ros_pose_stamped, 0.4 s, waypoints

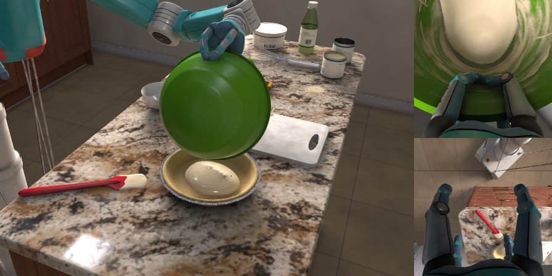R 352 44 231, 0 0 -100, 0 100 0, 126, tips 0 -73 123, 72 0 123, 0 72 123, -72 0 123. L 552 487 295, 75 -66 -9, 47 62 -63, 1, tips 0 7 118, 8 0 121, 0 -7 122, -8 0 122. Camera 1230 194 598, -77 33 -54, 38 93 3
right_pose: {position: {x: 0.3516, y: 0.0439, z: 0.2311}, orientation: {x: 0.000, y: -1.000, z: 0.000, w: 0.001}}
right_gripper: {position: 0.1261}
right_thumb: {thumb_x: 0.0000, thumb_y: -0.0725, thumb_z: 0.1232}
right_index: {index_x: 0.0724, index_y: 0.0000, index_z: 0.1233}
right_middle: {middle_x: 0.0000, middle_y: 0.0724, middle_z: 0.1233}
right_ring: {ring_x: -0.0724, ring_y: 0.0000, ring_z: 0.1233}
left_pose: {position: {x: 0.5518, y: 0.4866, z: 0.2947}, orientation: {x: 0.013, y: 0.740, z: -0.436, w: 0.512}}
left_gripper: {position: 0.0005}
left_thumb: {thumb_x: 0.0000, thumb_y: 0.0067, thumb_z: 0.1179}
left_index: {index_x: 0.0084, index_y: 0.0000, index_z: 0.1212}
left_middle: {middle_x: 0.0000, middle_y: -0.0072, middle_z: 0.1222}
left_ring: {ring_x: -0.0080, ring_y: 0.0000, ring_z: 0.1216}

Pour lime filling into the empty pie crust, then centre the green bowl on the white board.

right_pose: {position: {x: 0.3517, y: 0.0436, z: 0.2311}, orientation: {x: 0.000, y: -1.000, z: 0.000, w: 0.000}}
left_pose: {position: {x: 0.5230, y: 0.5137, z: 0.2931}, orientation: {x: 0.006, y: 0.653, z: -0.495, w: 0.574}}
left_gripper: {position: 0.0000}
left_thumb: {thumb_x: 0.0000, thumb_y: -0.0048, thumb_z: 0.1095}
left_index: {index_x: -0.0194, index_y: 0.0000, index_z: 0.0984}
left_middle: {middle_x: 0.0000, middle_y: 0.0231, middle_z: 0.0961}
left_ring: {ring_x: 0.0203, ring_y: 0.0000, ring_z: 0.0975}
